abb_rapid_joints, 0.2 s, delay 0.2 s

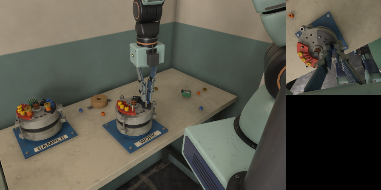R joints -48 25 -28 124 20 35 -2, 388 154 138, 0 -1 -100, 13 -99 0, 11. Torso joints 377. Base. Camera -203 349 513, 82 -25 -52, -29 -96 0
MoveAbsJ [-47.6,25.1,-27.8,124.0,19.5,35.4,-1.6], vmax, fine, tool0;
g_MoveTo 11.3;
Set_torso [376.9];
Set_base [0.0,0.0,0.0];

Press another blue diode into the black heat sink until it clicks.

MoveAbsJ [-46.0,22.4,-29.2,124.2,17.4,37.5,-3.1], vmax, fine, tool0;
g_MoveTo 11.5;
Set_base [-0.1,0.0,0.0];
